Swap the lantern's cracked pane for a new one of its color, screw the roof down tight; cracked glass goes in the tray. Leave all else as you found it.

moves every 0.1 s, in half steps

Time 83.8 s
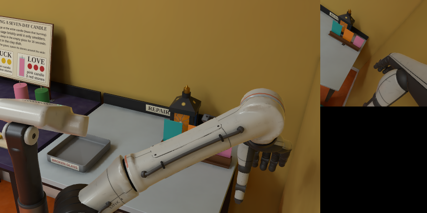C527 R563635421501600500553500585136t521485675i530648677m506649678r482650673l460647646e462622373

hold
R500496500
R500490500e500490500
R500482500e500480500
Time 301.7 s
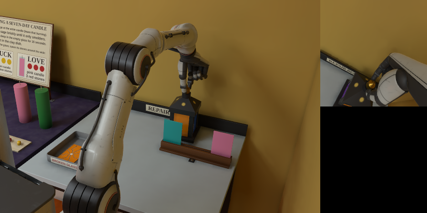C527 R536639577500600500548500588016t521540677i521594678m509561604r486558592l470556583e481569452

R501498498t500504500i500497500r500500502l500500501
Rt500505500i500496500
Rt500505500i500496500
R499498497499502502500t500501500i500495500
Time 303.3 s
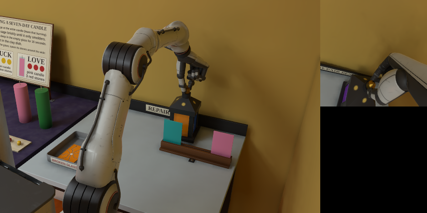C527 R535639578499600500569500572008t518545676i523588678m509563594r486558583l470558575e478569453

hold
Rm500501497r500502498l500501498
hold
R501496498500502500500
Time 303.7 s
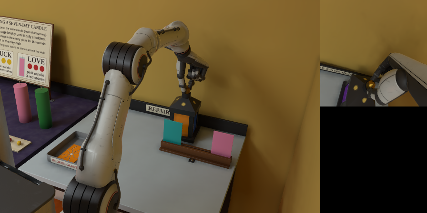C527 R536639578500600500569500573009t519545676i523588678m509564589r486560580l469560572e478569453

hold
hold
R501496498500510500500
R501496498500520500500
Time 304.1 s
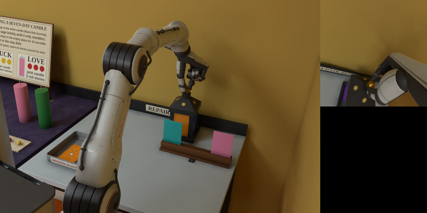C527 R536639578499600500571500570009t519545676i523588677m509564589r486560579l469560572e478570454

R501496498500520500500t507521494r500501500
R501494498501516498500
R501494498501510498500
hold
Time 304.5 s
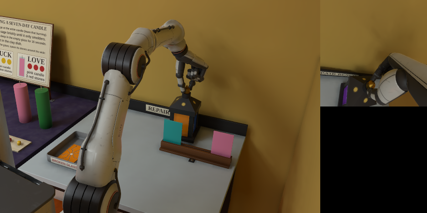C527 R536639578500600501579500562009t519545676i523588677m509564589r486561580l469560572e477570455

hold
R501496498500512500500t509521494
R501496498500522500500
R501496498500524500500
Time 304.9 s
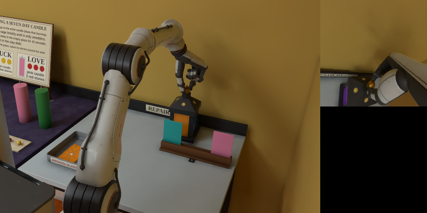C527 R536639578500600501583500555009t519545676i523587677m509564589r486561580l469560572e477571456

R501496498500520500500
hold
hold
R501496498500510500500
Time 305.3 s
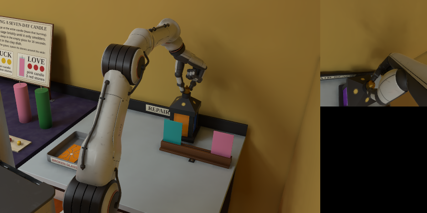C527 R536639578499600501588500548009t519545676i523587677m509564589r486561580l469560572e477572458

R500496500500518500500t510522494i502483495
R500496500501518498500
R500496500501514498500
R500496500500508500500
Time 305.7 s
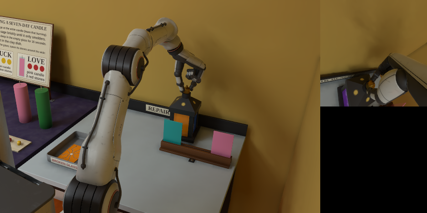C527 R536639577500600501592500539009t521545676i523587678m509564589r486561580l469560572e477574460

hold
hold
R500496500500514500500
R500496500500528500500
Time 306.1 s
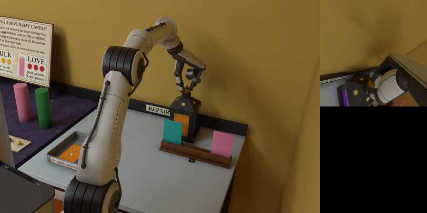C527 R536639577499600500594500535009t521545677i523587678m509564589r486561580l469560572e477575462

R500496500500528500500
R500496500500522500500
R500496500499514497500
hold
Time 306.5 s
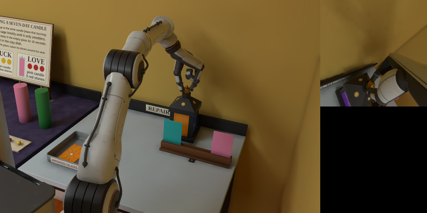C527 R536639578500600501598500517009t520545677i523588678m509564589r486561580l469560572e476578466

R501496498500502500500
hold
Rt508516495i501487496
Rt502506499i500496499
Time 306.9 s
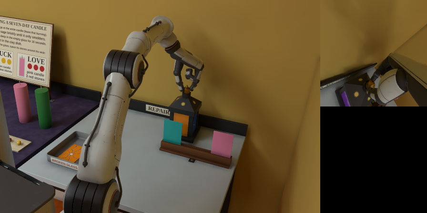C527 R536639578500600500599500517009t521545676i523588678m509564589r486561580l469560572e477579467

R500496496500500500500t500499500i500501500
R500496496500494500500t500499500i500501500
R500498496500486500500t500498500i500502500
R502498496500464500500t500498500i500502500
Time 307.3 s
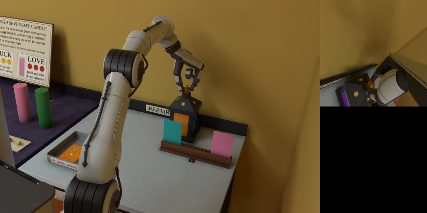C527 R536638578500600500597500522013t520543677i522590678m509564589r486561580l469560572e476577465

R502498496502442501500t500497500i500503500
R500496496502434501500
R500496496504438502500t501498500m500499506r500497504l501498504
R502498496504444502500i499500500m500499508r500496505l500498504
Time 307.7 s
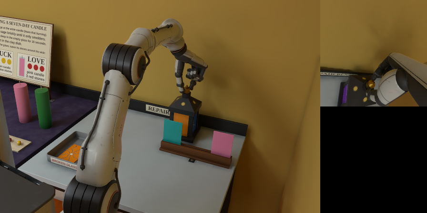C527 R536638578500600499577501564017t520540677i522593678m509563590r486560580l469559573e478571456

R502498495504450502500i499500500m499499508r500498509l501497508
R502498496504456502500r500499506l500499505
R501496498502462501500m500500503l500500504
R499498497502476501500m500500503r500500503l500500502
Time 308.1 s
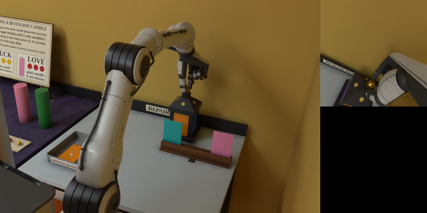C527 R536638578500600499551500586017t521539677i522594678m509562598r486557589l469557580e480569452

Rm500500503r500500503l501500502
Rm500500503r500500503l501500502
Rm500500503r500500503l501500502
Rm500500503
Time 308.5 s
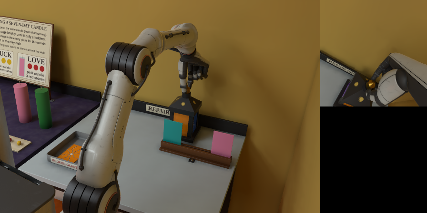C527 R536638578500600500548500588017t521539677i522594678m509562602r486557593l470557583e481569452

Rm500500503l500499501
Rm500500503l500499501
R499500497
hold
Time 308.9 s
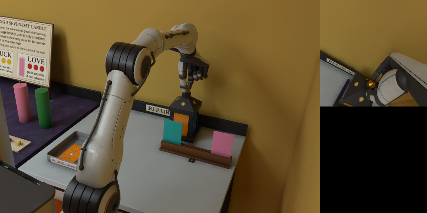C527 R536639578500600500548500588016t521539677i522594678m509561605r486557594l469556584e481569452

hold
hold
R500496500t500505500i500494500
R502496501
Rt500505500i500494500
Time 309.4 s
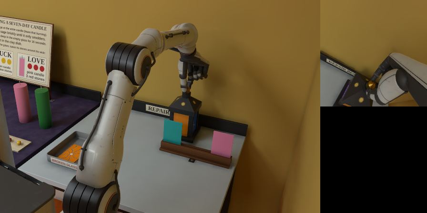C527 R536638578500600500548500588011t521543677i522590679m509561605r486557594l469556584e481569452

R501500498500502500500t500501500i500498500
Rt501508498i502491498m500500499r500500498l501500499
Rt502516495i503484494m500500496r500500496l501501496
R499498497500502500500t502522493i503478492m500499495r500500496
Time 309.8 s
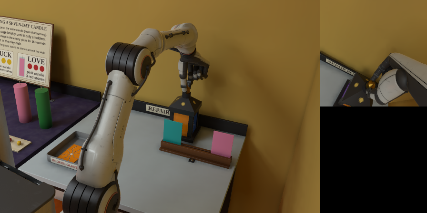C527 R536639578500600500549500587009t521544676i522588678m509562603r486557591l470556582e481569452

R499498497500508500500m500500495r500500496l501501496
R499498497500530500500m500500495r500500496l501501497
R501498498500546500500m500500495r500500496l501501497
R501496498500534500500t504521494m500500496r500501496l500501497
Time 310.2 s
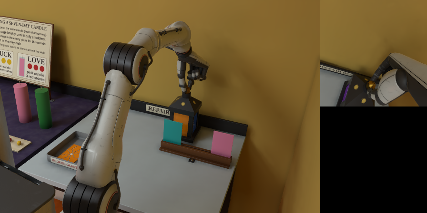C527 R535639578499600501568500574008t517545676i522587678m510561596r486557586l470558578e479570453

Rt506521494m500500496r499501496l500500497
Rt508521494m500500496r499501496l500501497
Rt509521494i503480494m500500496r499501496l500501497
Rm500501497
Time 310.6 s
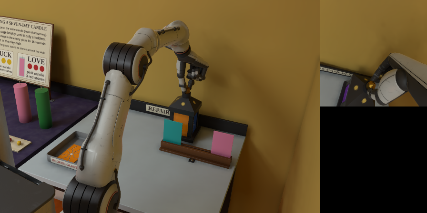C527 R536639579499600500569500572008t517544676i522587678m510562592r486558581l469559574e479570454

R502496496501506498500m499501497r500502498l500501498
R502498496500512500500
R500498496500514500500i503481494m500502499r500502499
R500498496498512499500
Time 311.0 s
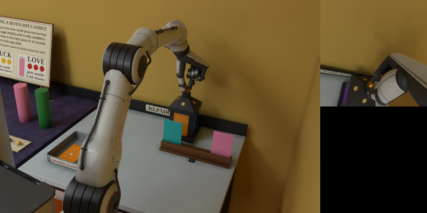C527 R536639578500600501574500567009t517544676i523587678m509564589r486560580l469560572e478570455

Rt510522493
hold
hold
R501498498500506500500
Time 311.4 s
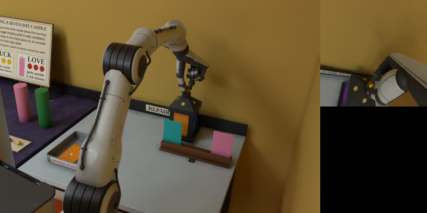C527 R536639578500600500575500566009t518545676i523587678m510564589r486561580l469560572e478570455

R501498498500512500500
R499498497500514500500t511522494
R500498496500512500500
hold
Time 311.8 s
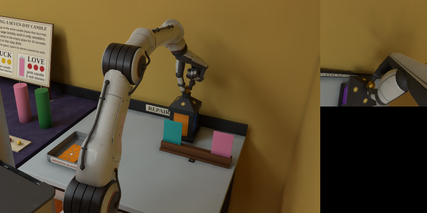C527 R536639578500600501580500560009t518544676i523587678m510564589r486561580l469560572e478571456

hold
Rt509517495i501486495
R499494497t503506499i500495499
R499476497t500499500i500501500
R500454496500500500500t500499500i500501500
R497426492500496500500t499498500i500501500
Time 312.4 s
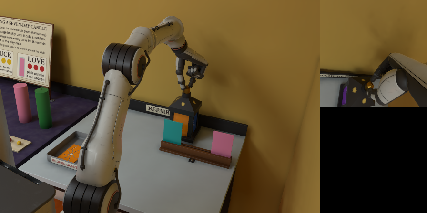C527 R536634578500600500580500560010t518544676i523587678m510564589r486561580l469560572e477571456

R492416483500490500500t500495500i499506500m500498504r500499502l501498503
R479432464500474500500t502490500i499511500m500499505r500499505l500498505
R468454441500458500500t503486500i499515500m499498510r500496507l501497508
R460468429501452503500t502483500i499517500m499500507r500498509
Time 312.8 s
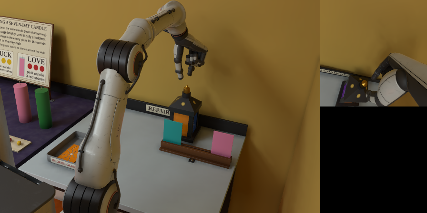C527 R531620571501600500567500574025t520534676i522599678m509563595r486558585l469557577e475565446

R457476425501448503500t501487500i499513500m499501506r500500505l500500504
R455482425499446502500m500500506r500501505l500500502
R455482425499446502500i500503500r500500503l500500502
R455482425501448503500l501500502
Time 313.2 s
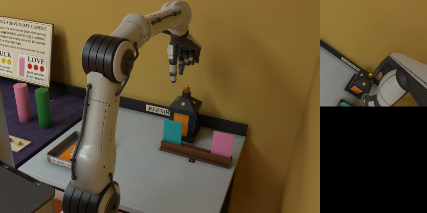C527 R521615555501600500533500594044t521521676i521612678m509562604r486558592l469556582e470558429

R455480425500448504500m500500501r500499502l501500502
R455480425498446504500m500500501
R457482425499446502500l500499501
R457482425498448504500
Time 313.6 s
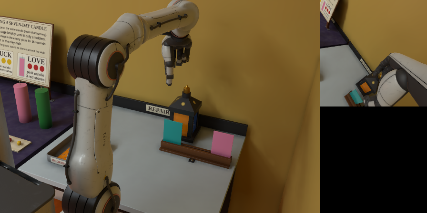C527 R512611539501600501493499600045t521521676i521612678m509562605r486557594l470556584e466556417

R457482430497450503500
R464486439497456503500
R470488449497462503500
R478492461497472503500
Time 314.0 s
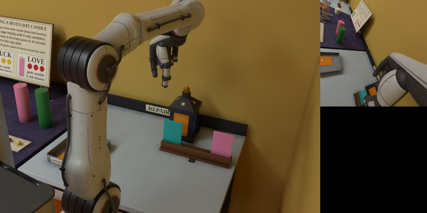C527 R504608526501600501461499592045t521521676i521612678m509562605r486557594l469556584e463556412

R486494474497482503500
R495498487497492503500
R501500494
hold
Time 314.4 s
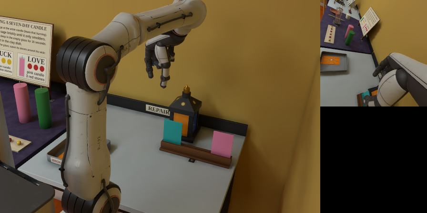C527 R502607523500600501453500588045t521521676i521612678m509562605r486557594l469556584e463555412

hold
hold
hold
hold
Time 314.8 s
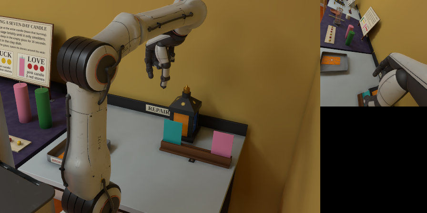C527 R502607523500600500453500588045t521521676i521612678m509562605r486557594l469556584e463556412

hold
hold
hold
hold
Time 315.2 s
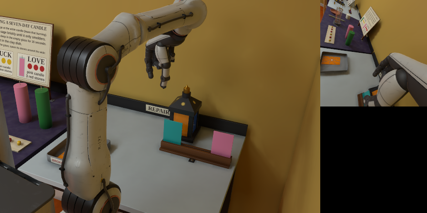C527 R502607523500600500453500588045t521521676i521612678m509562605r486557594l469556584e463556412

hold
hold
hold
hold
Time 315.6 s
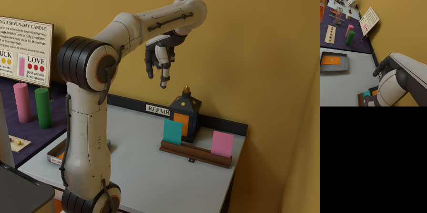C527 R502607523500600500453500588045t521521676i521612678m509562605r486557594l469556584e463556412

done
